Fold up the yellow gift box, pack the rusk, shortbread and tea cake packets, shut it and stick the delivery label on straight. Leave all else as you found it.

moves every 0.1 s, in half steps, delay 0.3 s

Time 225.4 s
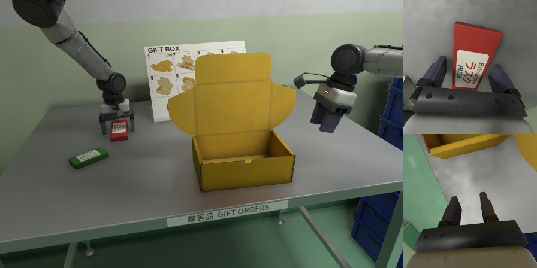C526 R582581432476597498487498599040e650526374 L426611496500600500402500478088e405499452

hold
hold
hold
hold
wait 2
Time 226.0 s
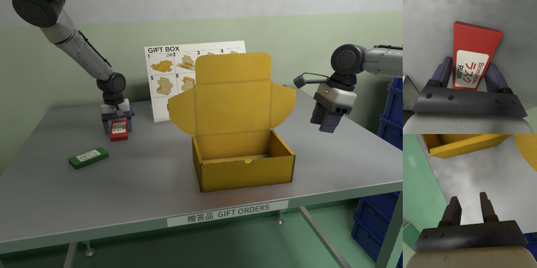C526 R582581432476597498487498599040e650526374 L426611496500600500402500478070e405499452

hold
L500494500
L500470500
L498444501
L498430501
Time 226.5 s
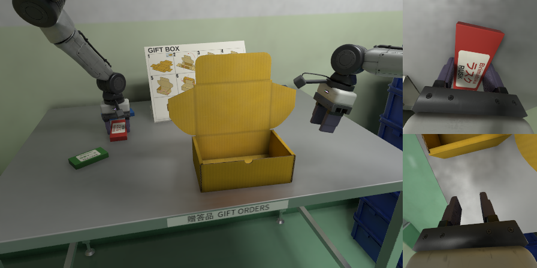C526 R582581432476597499487498599040e650526374 L426611496500600500402500478056e405499452

L500432500
L502458499
L500484500
hold
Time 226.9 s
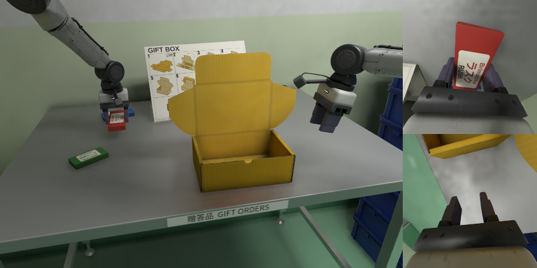C526 R582581432476597499487498599040e650526374 L426602496500600500402500478056e400492452

hold
hold
hold
L507498457500492500500
L515494413500484500500
